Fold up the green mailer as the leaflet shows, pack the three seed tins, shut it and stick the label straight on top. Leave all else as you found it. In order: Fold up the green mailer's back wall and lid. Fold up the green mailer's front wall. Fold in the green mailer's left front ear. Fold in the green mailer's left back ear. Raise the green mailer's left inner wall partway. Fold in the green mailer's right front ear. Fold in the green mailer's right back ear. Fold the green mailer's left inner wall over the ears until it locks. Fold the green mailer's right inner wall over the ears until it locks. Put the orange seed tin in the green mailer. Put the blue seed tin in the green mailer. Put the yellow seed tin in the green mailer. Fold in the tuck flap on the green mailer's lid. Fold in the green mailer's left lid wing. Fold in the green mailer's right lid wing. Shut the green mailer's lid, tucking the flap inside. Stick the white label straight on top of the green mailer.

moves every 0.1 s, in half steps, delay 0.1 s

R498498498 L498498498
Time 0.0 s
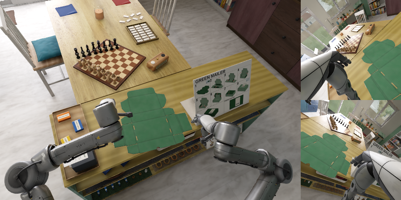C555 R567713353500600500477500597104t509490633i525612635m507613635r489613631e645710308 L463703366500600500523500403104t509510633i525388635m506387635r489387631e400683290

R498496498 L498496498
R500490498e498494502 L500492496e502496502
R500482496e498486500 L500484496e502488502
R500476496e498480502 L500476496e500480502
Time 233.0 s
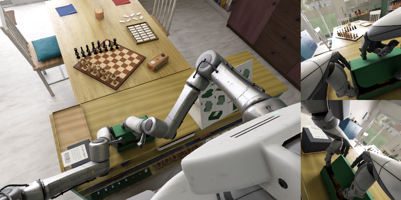C555 R483731358492599506421490560048t512507634i516596636m507547579r489544571e566637387 L463740353531594514546498411038t512488633i517414635m507453575r489456566e401663263

R500518504t500508500i500497500r500500499e500512496
R500516500499502497500t500508500m500500499
R501516498497502496500t500508500
R504518497t500507500
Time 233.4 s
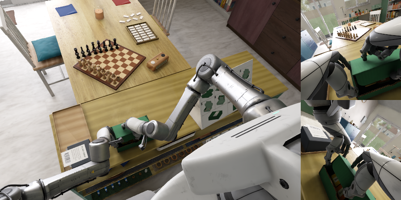C555 R483734359487599510421484560044t512510634i516594636m507547577r489544568e567640386 L463740353531594514546498411038t512488633i517414635m507453575r489456566e402663263

R504522497497500496500t499505500i501496501
R504522497496500494500t499504499i501496500r500501499
R504520497494500490500t499504499
R503520499494500490500t500507499i501493500m500500499
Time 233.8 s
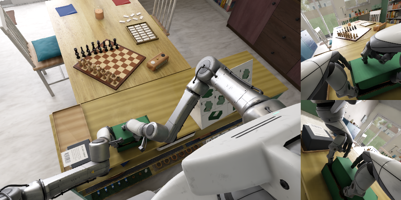C555 R484736357488599509421485560043t512512634i515595636m507547576r489544568e566642385 L463740353531594514546498411038t512488633i517414635m507453575r489456566e402663263

R502520501494500493500t500509499i501490500r500500499
R501518503t501511499i502488500m500500498r500500498
R503514504496500494500t501513499i502487500m500500497
Rt501514499i503485500m500500497r500501498
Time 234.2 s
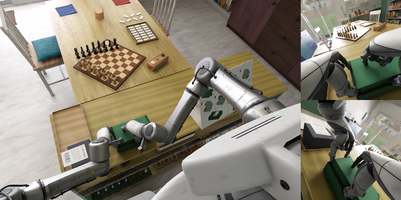C555 R484738357490599507421488560043t512512634i515595635m507547575r489544566e566643385 L463740353531594514546498411038t512488633i517414635m507453575r489456566e402663263

Rt501516499i502484500m500500497r500501497
Rt501514499i502485500m500500497
Rt501512499i502487500m500500497r500501497
Rt500510499m500501497
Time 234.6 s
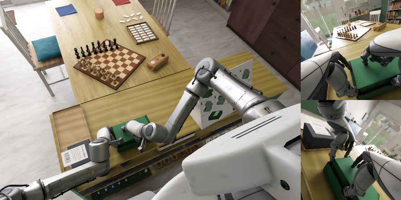C555 R484738357490599508421488560042t512513634i515595635m507547571r489545563e566643385 L463740353531594514546498411038t512488633i517414635m507453575r489456566e402663263

R504504500494500490500t500508500i502489501m500500499r500500499
R508492493492500489500t500501500i502494501m500499505r500498504e486470507
R510486483492498489500t499494500i501499501m500500506r500499506
R516482472494498490500t499491500i501500501m500500507r500499506
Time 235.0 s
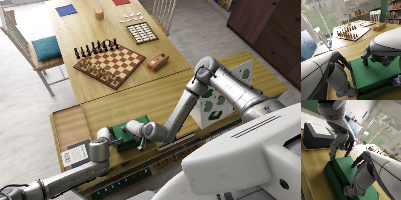C555 R484737356492600506421491561042t513514634i515597635m507547570r489545562e565641385 L463740353531594514546498411038t512488633i517414635m507453575r489456566e402663263

R518484467495500491500m500500507r500499506
R517484468495500493500
R512488479r500499503 L502510496
R506494492 L500496496
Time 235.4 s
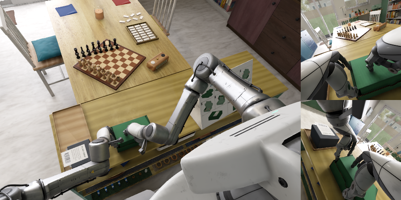C555 R488734350498600502420497561050t511505634i516597636m507547579r489544570e564638386 L463740353531594514546498411038t512488633i517414635m507453575r489456566e402663263

L491482491
L479470488t500497500
R503506495e493504497 L477468487t500502500i500496500m500500506r500501505
R505520489e492514494 L483474490
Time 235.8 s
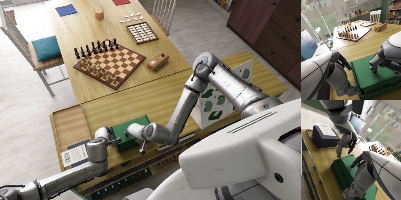C555 R488733349499600501420498560050t511505634i516597636m507547580r489543571e564638386 L460737352531594514546498411033t513484634i516416635m507453575r489456566e400660261

R504528491 L489478495
R504522495i501499500 L494488499
R504510497
hold
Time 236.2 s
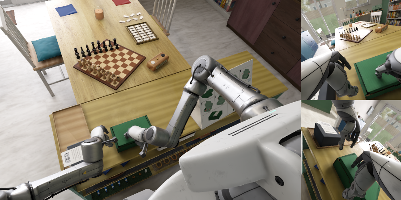C555 R489737347498600501420498561051t511505634i515598636m507547580r489543571e563641385 L457732351531594514546498411037t513486634i516412635m507453580r489457571e397656259

Ri501499500
Ri501498500 L501496498
R504510495 L497490496
R505518494i501498500 L494484495
R505520494i501497500 L492482494
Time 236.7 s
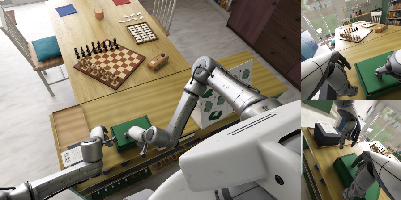C555 R489738347498600501420498561051t511505634i516598635m507547580r489543571e563642384 L457732350531594514546498411037t513486634i516412635m507453581r489457571e397656258

R503520495 L490480493
R502520496 L492480494
R503518499 L494482495
Ri502497501 L495490497
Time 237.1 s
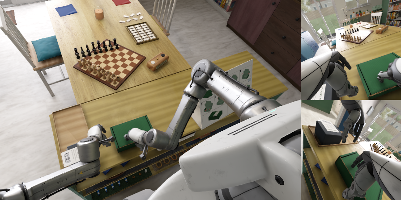C555 R489741347498600502420497561051t511505634i516597635m507547580r489543571e563645383 L455728349531594514546498411037t513486634i516412635m507453581r489457571e395652257

hold
Ri502496501
hold
R505514498t500501500i501494501 L491498491504502500500t501498501i500503501
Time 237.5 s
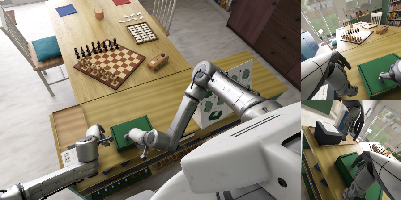C555 R489741347496600503421495561051t511505634i516597635m507547580r489543571e564646383 L454727349531594514546498411037t513486634i516412635m507453581r489457571e394651256

R506512496t501505500i501491501 L461496470514510502500t501494501i500506501
R506508496t501508500i500488501 L434494453524518505500t502491500i500510500e486480398
R505506494t502510500i501486501 L423494443531522506500t502491500i500511500e494482378
R505502494t502510500i501487500 L425496444531524504500t501492500i500506500e509498374
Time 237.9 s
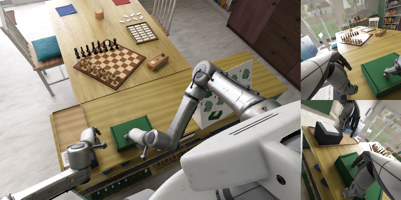C555 R489741347496600503420495560047t512509634i516597635m507547580r489543571e564646383 L446726344530593520540507409030t513481634i516417636m507453581r489457571e392649245

R507500495t501510500 L432496448529522505500t501493500i500505500e526520375
R508500497i501490500 L439496451526520506500t500498500i499504500e550550376
R507494499t500501500i500495500 L441498452524518505500i500501500
R504490500t500499500i500495500e491484505 L436502449522518504500t500496499i500506499m500500499r500500499e604604383
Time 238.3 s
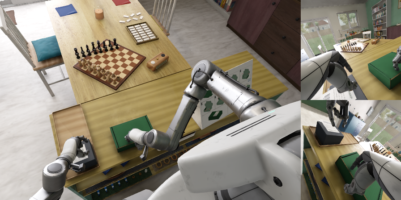C555 R489741346498600502420497560030t514520634i516587635m507547580r489543571e564645383 L432725335531588534524528407017t515472634i516425636m507453580r489457571e397652220

R502484501t500500499i500495500 L428502446524518505500t500499500i500502500m500500499r500500501
R499480502t500502500 L425498444529518505500t500499500i500502500r500500501
R505478509500498500500t500504500i500495500 L423500443531520506500t500495499i500506499m500500499r500500499
R517476524500494500500t500499500i500499500 L427500448531522506500t500499500i500499500m500500501r500499500
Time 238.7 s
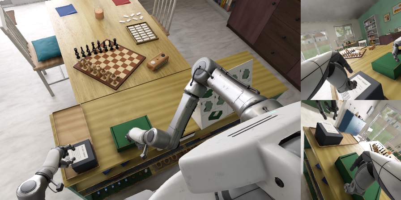C555 R489738346498600501420498560027t514521634i516580635m507547580r489543571e563642384 L418724325534583544510544411015t515471634i516428636m507453580r489457572e417670200

R530476539500488500500t500499500i500499500e536456522 L438504459531522506500i500499500r500499500
R540478550500484500500t500499500i500501500e550446526 L454510471531522506500t500502501r500500501
R544478556500482500500t500501500e558448523 L467516482531522506500
R548476558500482500500e567448521 L471518486531522506500t500501500
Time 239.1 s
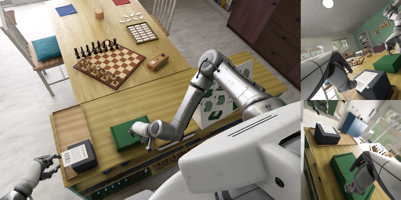C555 R494734353498600501416498554026t514521634i516579635m507547580r489543571e570634388 L405725316539573556495562422013t515470634i517428635m507453580r489456571e425679201

R548476558500482500500e569448517 L473518487530522507500
R548476558498482499500e567450512 L473518487528522507500
R548478558498482499500e569452509 L478522490529524505500
R548476558500480500500e564454504 L490532498531524506500
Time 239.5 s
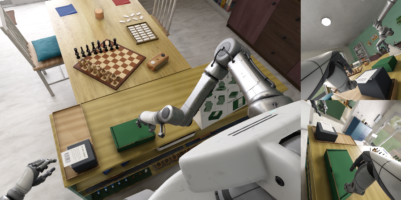C555 R504729365499600501410498543025t514522634i516579635m507547580r489543571e585623392 L399729314545562564481577439014t515471634i517428635m507453580r489457572e423684214

R548478558500482500500e566460501 L502538505526520506500
R545478555500484500500e562468496 L510538511518516504500
R537482544500486500500e551474495 L512530512512510503500
R525488527500490500500e526484497 L509518509505506503500
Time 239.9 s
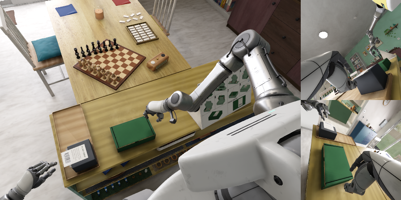C555 R513724378499600501405498530025t514522634i516579635m507547580r489543571e598615392 L398736314553551568471586458014t515471634i517428635m507453580r489457572e421687234

R513494510 L505510504
L502500501
hold
hold
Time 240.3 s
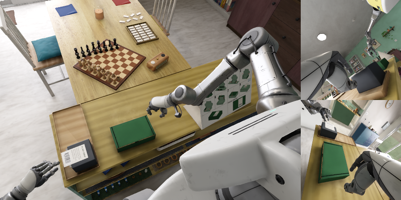C555 R516723381499600501403498526025t514522634i516579635m507547580r489543571e602613392 L399739315554550568469587461014t515471634i517428635m507453580r489457572e421688242

hold
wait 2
L504496500502500501500
hold
L504498497
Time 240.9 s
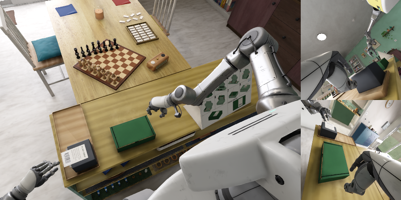C555 R516723381499600501403499526025t514522634i516579635m507547580r489543571e602613392 L399739315554550568469587461014t515471634i517428635m507453580r489457572e421688241

hold
hold
L515496516t500499500i499500500
L526496530500502500500t501496500i500504500
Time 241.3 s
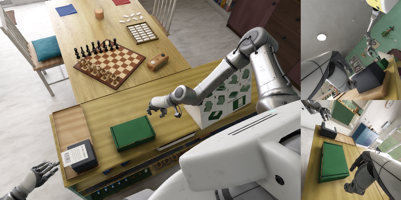C555 R516723381499600501403499526025t514522634i516579635m507547580r489543571e602613392 L399739315554550568469587461014t515471634i517428635m507453580r489457572e421688241

L527496533t501495500
L523496526i500505500
L521496521t500496500i500504500
L520496518t500495499i500506499m500500499r500500499
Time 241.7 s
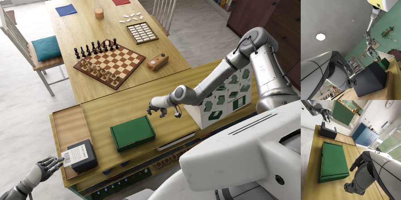C555 R516723381499600501403499526025t514522634i516579635m507547580r489543571e602613392 L404738321555550567469587461008t516467634i517432635m507453580r489457572e423689241

L513498510t500501500i500501500m499500500
Lt500499500i500502500
Lt500494498i501507498m500500498r500500499
Lt500501500i500499500m501500500r500500501
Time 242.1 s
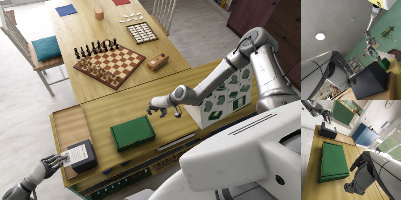C555 R516723381499600501403498526025t514522634i516579635m507547580r489543571e602613392 L406738324555550567469587462004t516464634i517436635m507453580r489457571e424690241

Lt500501501i500500501r500500501
Lt500500501i499496501m500500501
hold
Lt501495500
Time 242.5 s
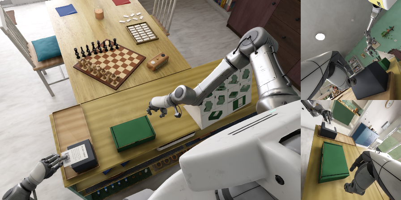C555 R516723381499600501403498526025t514522634i516579635m507547580r489543571e602613392 L406738324555550567469587462003t516464634i517436636m507453580r489457572e424690241

Lt501496500i500499500
hold
Lt501496500
hold
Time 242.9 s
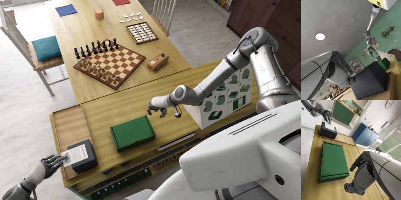C555 R516723381499600501404499526025t514522634i516579635m507547580r489543571e602613392 L406739324555550567469587462000t517459634i517436635m507453580r489457572e424690241

Lt501497500
Lt500499500
Lt500496498i501506498m500500499r500500499
Lt500501500i500501500m499500500r500500499
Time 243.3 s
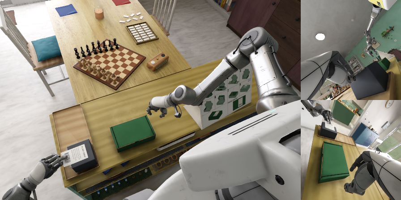C555 R516723381499600501404499526025t514522634i516579635m507547580r489543571e602613392 L406739324555550567469587462000t518456634i517436635m507453580r489457572e424690241

Lt500499501i500503501
Lt500496499i500504499
Lt501487495i502512495m501500497r500500497
Lt501486494i502513494
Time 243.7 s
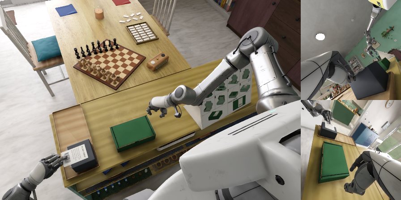C555 R516723381499600501403498526025t514522634i516579635m507547580r489543571e602613392 L406738324555550567469587462000t518455634i517438636m506453580r489457571e424690241

Lt501486495i503516494m501500496r500500497
Lt501487495i503517494m500500497r500500497
Lt501486494i503518493m500500497r500500497
Lt501484493i503519492m500500497r500500497
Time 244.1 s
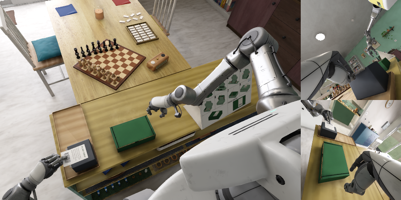C555 R516723381499600501404498526025t514522634i516579635m507547580r489543571e602613392 L406738324555549567469587462000t518452633i518439635m507453576r489456567e424690241

Lt501483493m500500497r500499497
Lt501483493m500500497r500499497
L503498499t501483493m500500497r500499497
L502488501t501484493m500500497r500499498
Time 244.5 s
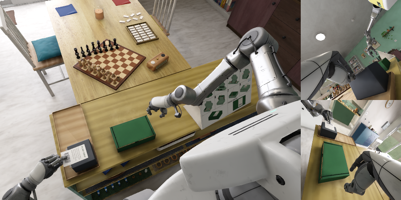C555 R516723381499600501404498526025t514522634i516579635m507547580r489543571e602613392 L406738324555549568469587462000t518452633i517439635m507452573r489456563e424690241

L502480501t501484493m500500497
L501472498t501484493m500499497r500498499
L501470498t501484493
L499466497t501484493
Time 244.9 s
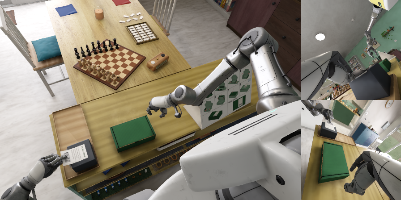C555 R516723381499600501403498526025t514522634i516579635m507547580r489543571e602613392 L406735324555550567469587462000t518451633i518440635m507452569r489454561e423689238

L501464498t500485493
L504460497t500485493
R504498497 L503456499t500485493
L502452496t500485493
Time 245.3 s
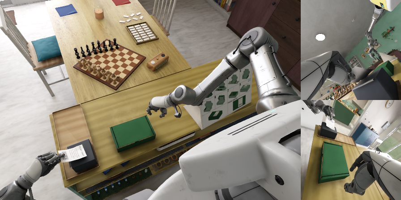C555 R516723381499600501403499526025t514522634i516579635m507547580r489543571e602613392 L406728324555550567468587461000t518451633i518440635m507451568r489453560e422688231

L500448496t500485494
L497444492t500485494
L497444492t500485494
L498464495t500485493
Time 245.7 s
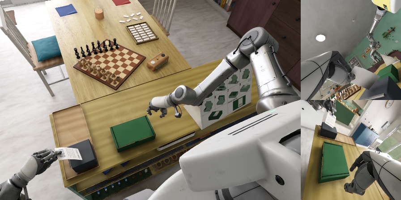C555 R516723381499600501403499526025t514522634i516579635m507547580r489543571e602613392 L405718323555550567468587461000t518451633i518440635m507451568r489453560e421685224

Lt500485493
Lt500485493
L504498500t500485494
Lt500485494
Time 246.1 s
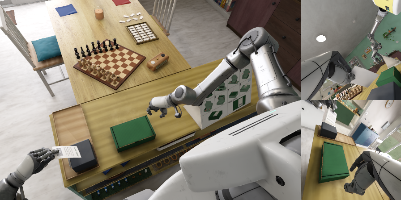C555 R516723381499600501404499526025t514522634i516579635m507547580r489543571e602613392 L405713323555550567469587461000t518451633i518440635m507451568r489453560e420684222

Lt500485494
Lt500485494
Lt500485494e486486498
Lt500485494e467468491
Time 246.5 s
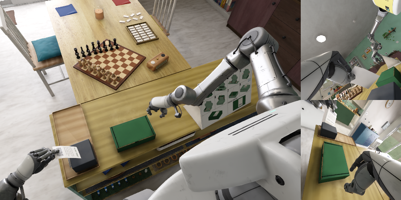C555 R516723381499600501403499526025t514522634i516579635m507547580r489543571e602613392 L405713323555550567469587462000t518451633i518440635m507451568r489453560e420684222

Lt500485494e456454490
Lt500485493e456450495
Lt500485493e456450499
Lt500485493e459450503
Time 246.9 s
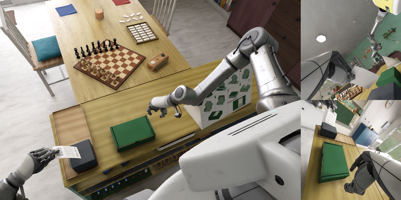C555 R516723381499600501404499526025t514522634i516579635m507547580r489543571e602613392 L405713323555549567469587462000t518451633i518440635m507451568r489453560e412675220

Lt500485494e459450507
Lt500485494e461448512
L503498499499500502500t500485494e463450518
Lt500485494i504518492e465450523
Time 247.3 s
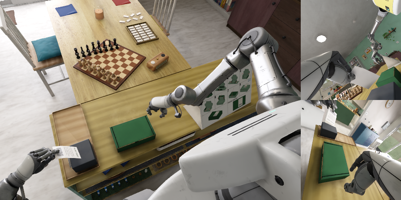C555 R516723381499600501404499526025t514522634i516579635m507547580r489543571e602613392 L405713323555549567469587462000t518451633i518440635m507451568r489453560e404665220

Lt500485494e466452526
Lt500485494i503519492e467454531
Lt500485494e470456535
Lt500485494e473456538
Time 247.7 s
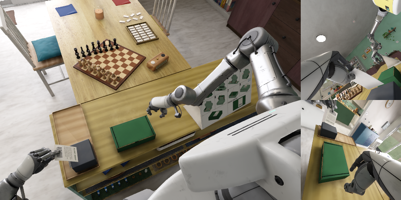C555 R516723381499600501403499526025t514522634i516579635m507547580r489543571e602613392 L405714323555550567469587461000t518451633i523441635m507451568r489453560e397654225

Lt501484493e477460540
Lt501484493e479462543
L504494500t502484493i498519491e482464542
R500502496498498499500 L516480503499494502500t502484493
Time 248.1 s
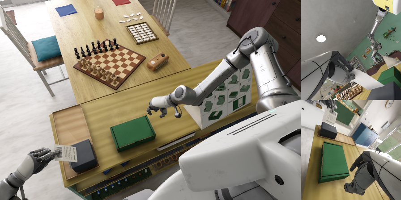C555 R516723381499600501404499526025t514522634i516579635m507547580r489543571e602613392 L405713323555550568469587462000t518451633i523441635m507451568r489453560e392645232

R498506490499494497500 L533464509501484503500
R497506488500492496500 L553472514505474504500
R496506485501492494500 L567490517507468503500
R495506487499494493500 L575502520507464503500
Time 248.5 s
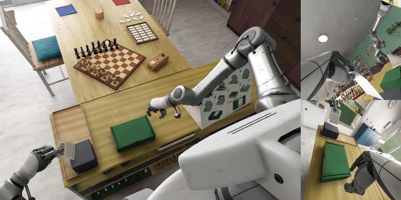C555 R515724380501600500403500523025t514522634i516579635m507547580r489543571e600612392 L410709325546550573471587459000t518450633i527443635m507451568r489453560e390638229

R496508489498494495500 L576506523506462505500t505484493i495518491e516534472
R496508489498492495500 L577506524506462505500t505484493i495519491e519544478
R496508489500492496500 L577506524507462503500t506484493i497519491e524556483
R494506488500494496500 L578504522506462505500t507481492i503515494e531568486
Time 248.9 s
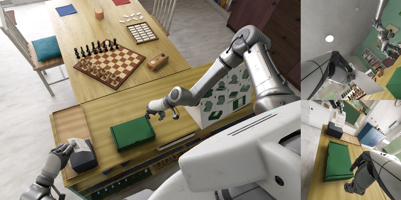C555 R514726378504600500402504519025t514522634i516579635m507547580r489543571e594611393 L423710330527547584479588457000t518452633i520442634m507451568r489453560e393644222

R497506488501494494500 L576506523506462505500t507481492e537578491
R497506488499492493500 L576506523506462505500t507481492i501517492e545586499
R494508488498492495500 L575506525506462505500t507482492e552594507
R494506488500494496500 L576504527506462505500t506482492i502517492e562598514
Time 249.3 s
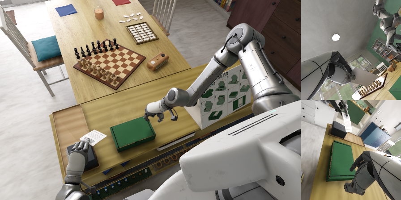C555 R513727375509600500401509513025t514522634i516579635m507547580r489543571e588610393 L439712336498543590490590457000t518452634i519441635m507451568r489453560e401659220

R497508488500494496500 L576506527506464505500t507481492i503516493e575602520
R497506488499494493500 L577506525506464505500t507481492i503516493e585602525
R495508487499492493500 L577508525506462505500t507482492e598602531
R494506488500492496500 L574506526506462505500t507482492i502517492e607596536
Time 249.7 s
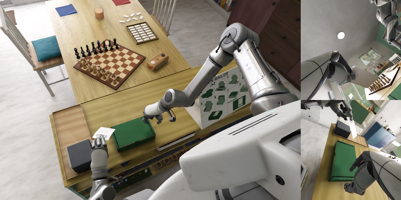C555 R512729373513599499401513508025t514522634i516579635m507547580r489543571e582609393 L453713342473538588498592460000t518452633i519441635m507451568r489453560e416680223

R494508488500494496500 L573506528506462505500t507482492e615588542
R496506489500494496500 L575508529506464505500t507482492
R495506487498492495500 L575508529506464505500t507482492
R495506487499492493500 L575506529506462505500t507482492
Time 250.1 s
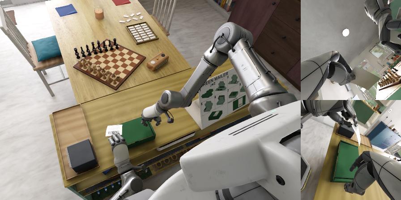C555 R511731371517599500401517503025t514522634i516579635m507547580r489543571e576609393 L467714347448533579506594465000t518452633i518441634m507451568r489453560e440699231

R494508488501494494500 L573506528506464505500t507482492
R495512491 L564516524504476502500t507482492e591522561
R498514495500498500500 L555526520t507482492e548508556
R499518497 L547532518500500500500t507482492e534504545
